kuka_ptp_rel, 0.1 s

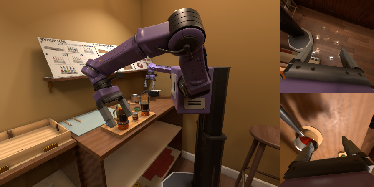R joints 91 117 100 111 -37 -117 -23, 315 -540 182, 11 18 -98, -85 53 0, 94. L joints 160 47 14 104 -5 -132 46, 371 403 235, -51 22 -83, 40 92 0, 88. Torso joints 754. Base. Camera 241 820 428, 13 -96 -23, -99 -12 -4

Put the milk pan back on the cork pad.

END
